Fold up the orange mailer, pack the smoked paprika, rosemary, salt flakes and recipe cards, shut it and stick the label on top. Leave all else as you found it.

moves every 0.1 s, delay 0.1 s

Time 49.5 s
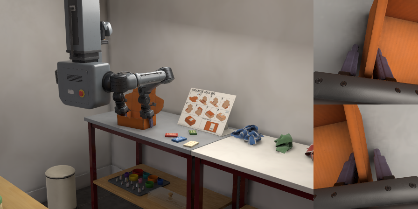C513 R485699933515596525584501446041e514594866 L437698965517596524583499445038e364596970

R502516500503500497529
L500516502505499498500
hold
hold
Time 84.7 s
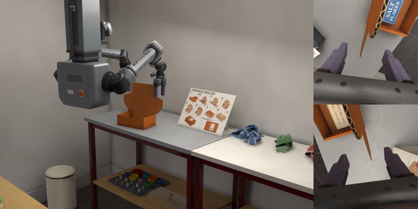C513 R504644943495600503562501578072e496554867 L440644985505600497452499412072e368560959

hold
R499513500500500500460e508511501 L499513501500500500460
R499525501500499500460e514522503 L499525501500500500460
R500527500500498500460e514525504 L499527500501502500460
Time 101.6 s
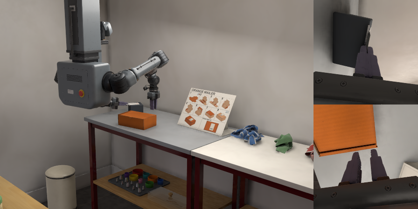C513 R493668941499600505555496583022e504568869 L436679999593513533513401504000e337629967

L497480483500497500500e472474505
R500500500 L504486468499495500500
L509491455500492500500
L512496446500490500500
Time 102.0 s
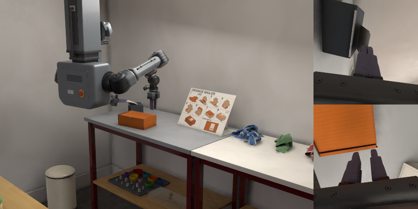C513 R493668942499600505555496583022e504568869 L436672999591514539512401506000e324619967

L514497443500490500500
L514496444500490500500e495502498
L513496444500489500500e503506499
L513496443500489500500e511513499
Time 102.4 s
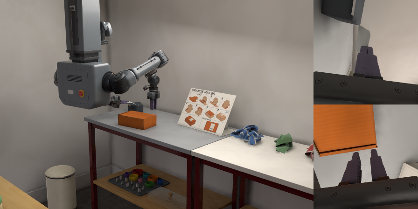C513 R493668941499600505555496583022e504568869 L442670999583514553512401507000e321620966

L513497444500490499500e519519499
L513496445500489499500
L513496445500489500500
L513497447500490500500
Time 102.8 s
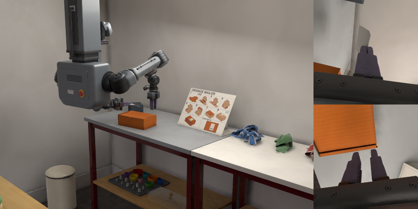C513 R493668941499600505555496583022e504568869 L447668987574514566510401509000e332631965

L512497452501491499500e546548478
L511497455501491499500e537563462
L509498462500492500500e521571446
L506499470501493500500e509567437
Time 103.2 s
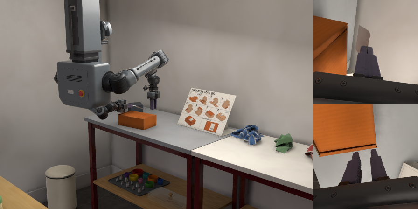C513 R493668942499600505555496583022e504568869 L452667968566514574509401511000e345648956

L504498475501493499500e508556434
L505498474501493499500e511545433
L508498463501492499500e519541416
L509497453501490500500e526533401
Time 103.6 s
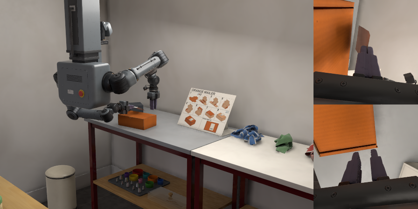C513 R493668942499600505555496583022e504568869 L455666954557514581508401512000e352677919

L506498464501492500500e520517427
hold
L500499501
L501500500500500500500
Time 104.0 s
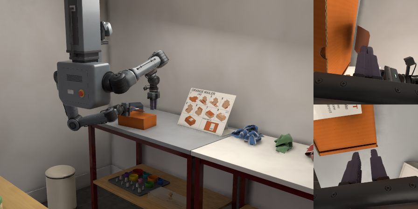C513 R493668941499600505555496583022e504568869 L457666942550514585507401512000e358681900

hold
R499500501
R488503509 L500507500e494502494
R474506519500501500500 L500517500e489504487
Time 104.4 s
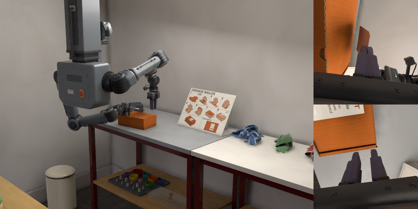C513 R493668942499600505555496583022e504568869 L457666942550514586507401512000e358681900

R465508525 L499523500e487504484
R464507527500501500500 L500522499e488503484
R464507527500502500500 L500514499e492502489
R465508525500502500500 L500506500e496501496
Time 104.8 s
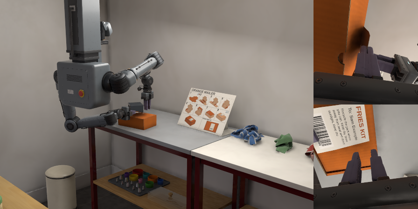C513 R477671953499600505557497582022e492573883 L457675941550514586507401512000e353683893

R477512517 Le498500500
R491518507 L500500500500501500500
R500521501
R500520500
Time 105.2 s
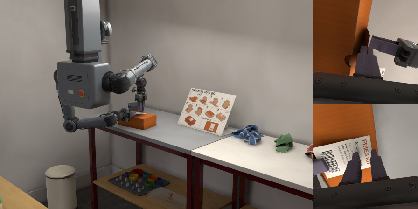C513 R469677959499600505558497581022e486579888 L457676942551514585507401512000e352683893

R500513499
hold
L500500499499500499500
L500500499
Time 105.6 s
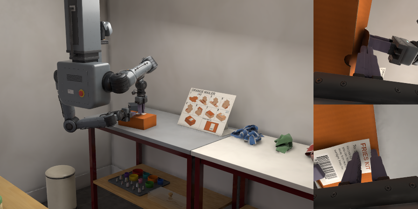C513 R469680959499600505558497581023e486580888 L457676942550514585508401511000e352683893

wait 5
L500500499499500499513
hold
hold
hold
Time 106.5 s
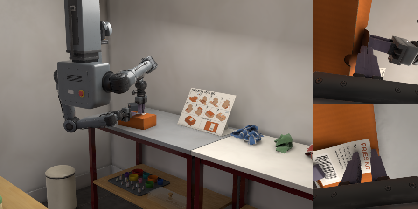C513 R469680959499600505558497581023e486580889 L457676942550514585508401511000e353683893

hold
hold
L498500496
L495500491500500500500e495502484
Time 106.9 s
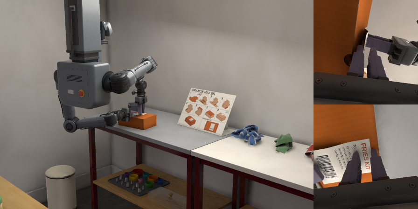C513 R469680959499600505558497582023e486580889 L457676942550514585507401512013e352683892

R500508499 L492500486e491502474
L489499481e488501471
L486497487e485499473
L479495497e479499477
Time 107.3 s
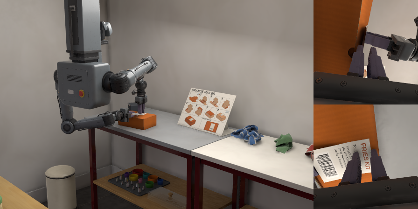C513 R469680959499600505558497581023e486580889 L455675937550514585507401512013e349683884

R500505499 L472492511499502501500e470500495
R500498499 L467490527497506502500
R496492494 L465489538496510504500
R488488483 L465488542496512504500
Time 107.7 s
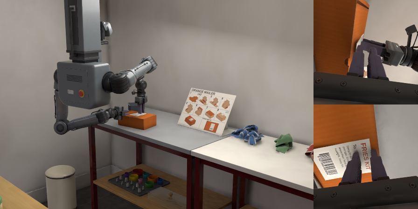C513 R469679958499600505558497582022e487578888 L441672943555518581510402515013e331683887

R482492474 L465488542495511504500
R480500472 L466489540495510504500e438468558
R482507476 L467490538495510504500e435459547
R489512486 L468491535496510504500e437451537
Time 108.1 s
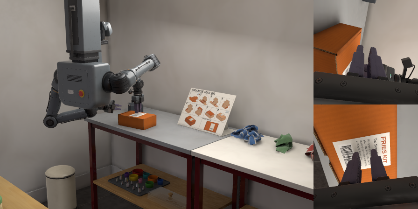C513 R463677949499600505558496582022e492575884 L428667959565526571518403519013e311675906

R496516495 L470492532496510504500e445446533
R500513500 L479494523496507503500e464458524
R500509500 L490499510e485481511
L498502501499501500500e497496503
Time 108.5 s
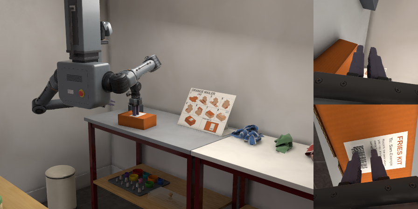C513 R460680945499600505558497581023e492577884 L415663973572534560526406522013e288654920

hold
R500509500501500500527 L500500500500500500537
R501497499501500501500 L498497502
R503478498 L493492507
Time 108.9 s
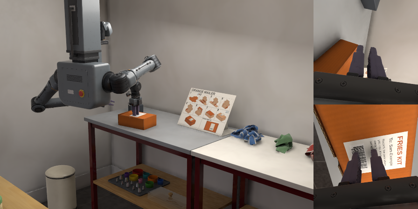C513 R460680945499600505558497581023e493577883 L415663973572534560526406522013e287653920

R508463497504501506500 L491489510
R516460493507502512500 L491488511
R521463487508503516500 L491489509
R522463487509503518500 L490489511
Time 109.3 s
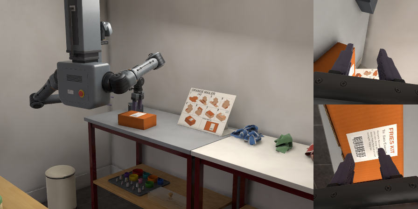C513 R465666943487598512560498580050e507571868 L411658977572534560526406522050e282644926

R522464487509503518500 L490489511
R523463487509503517500 L490489511
R517473490507502513500 L493492508
R508489495
